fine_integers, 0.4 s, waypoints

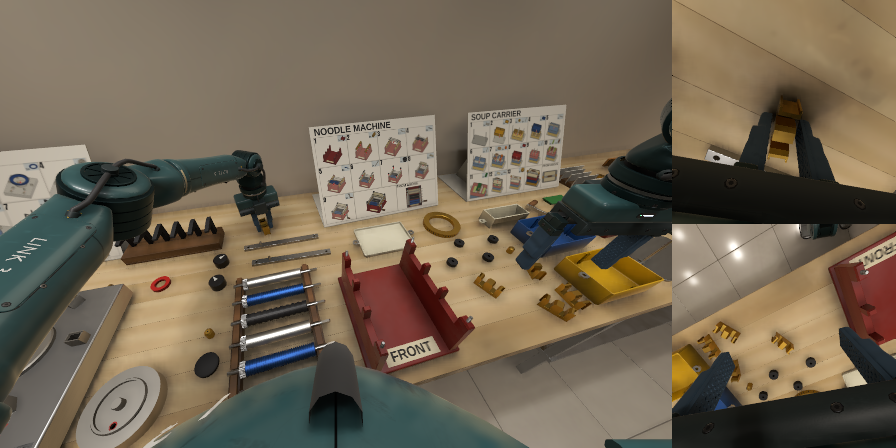R 330 -349 223, -1 0 -100, -1 100 0, 110. L 630 223 19, 0 0 -100, 47 -88 0, 26. Base. Head 0 42. Camera 113 0 491, 74 0 -67, 0 -100 0
32972,-34902,22267,117,-31327,-20,11000,63035,22336,1912,30454,7673,-17,2607,0,0,0,-6,7330

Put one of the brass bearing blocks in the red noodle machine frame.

32974,-34902,22267,118,-31327,-21,11000,63028,22339,2166,30454,7687,-14,0,3,2,0,-12,7326
